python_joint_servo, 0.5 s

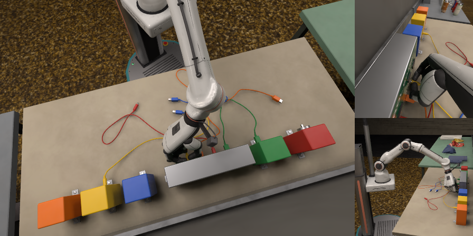R joints 19 47 74 -52 53 119, 774 -333 850, 51 1 -86, -42 -87 -26, 0, tips 20 53 154, 26 78 157, 9 64 89, -14 62 79, -32 60 72. Torso joints 479. Base. Camera 815 -380 1510, -29 16 -94, 60 80 -4
arm.servo_j([0.326, 0.826, 1.288, -0.900, 0.925, 2.082])
arm.gripper.move(0.000)
arm.move_thumb(0.020, 0.053, 0.154)
arm.move_index(0.026, 0.078, 0.157)
arm.move_middle(0.009, 0.064, 0.089)
arm.move_ring(-0.014, 0.062, 0.079)
arm.move_little(-0.032, 0.060, 0.072)
torso.move(0.479)
base.move(0.000, 0.000, 0.000)

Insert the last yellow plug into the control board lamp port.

arm.servo_j([0.325, 0.898, 1.130, -0.864, 1.108, 1.889])
arm.move_thumb(0.028, 0.078, 0.140)
arm.move_index(0.032, 0.053, 0.140)
arm.move_little(-0.031, 0.060, 0.072)
